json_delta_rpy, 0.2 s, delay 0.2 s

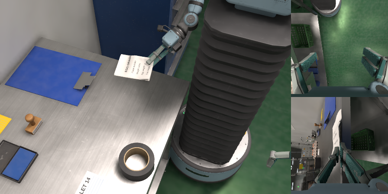R 176 -330 22, 77 -47 -44, -50 0 -86, 2. L 552 212 194, 0 0 -100, 0 100 0, 120. Camera 965 -44 938, -54 -21 -81, -37 93 0

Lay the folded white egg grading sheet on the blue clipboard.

{"right": {"position": {"x": 13.8, "y": -6.5, "z": 28.2}, "grip": 0.00}}
